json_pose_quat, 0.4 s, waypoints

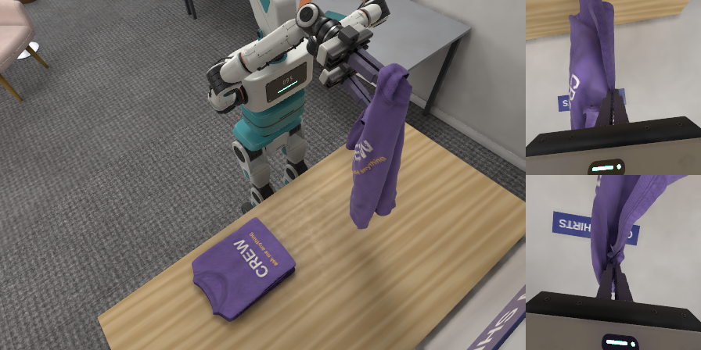R 646 -112 1588, 98 0 -17, 0 100 -1, 6. L 541 -2 1377, 93 -3 -36, 2 100 -2, 3. Base. Camera 970 -652 2097, -50 29 -82, 60 79 -8
{"right": {"position": [0.646, -0.112, 1.588], "rotation": [0.643, -0.003, 0.766, -0.002], "gripper": 0.006}, "left": {"position": [0.541, -0.002, 1.377], "rotation": [0.567, 0.003, 0.824, -0.015], "gripper": 0.003}, "base": [0.000, 0.000, 0.000]}

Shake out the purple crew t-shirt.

{"right": {"position": [0.646, -0.123, 1.547], "rotation": [0.595, -0.001, 0.804, 0.001], "gripper": 0.005}, "left": {"position": [0.515, 0.034, 1.424], "rotation": [0.496, 0.002, 0.867, -0.060], "gripper": 0.001}}
